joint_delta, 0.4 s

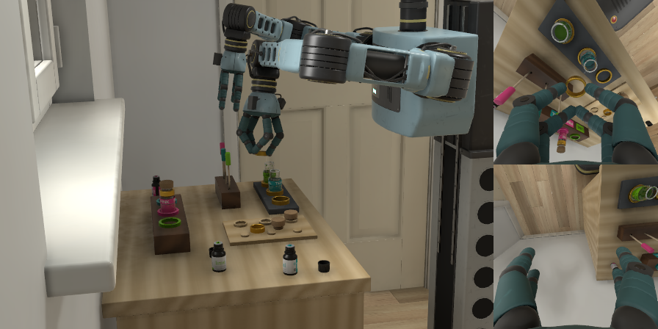R joints 100 58 -82 111 92 -98 -32, 468 -234 201, 17 -2 -99, 9 100 0, 112, tips 19 -66 131, 19 66 131, -19 66 131, -19 -66 131. L joints 102 15 -96 100 91 -93 39, 433 16 127, 15 16 -98, -71 70 1, 24, tips 18 20 130, 19 -21 131, -19 -6 127, -19 5 127. Torso joints 624. Base. Camera 684 1572 522, -14 -95 -26, -99 15 -3

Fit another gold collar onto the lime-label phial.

R500499500500500501501500 L494378502444499496565485t500485495i500524490m500512493r500487493 B500500500
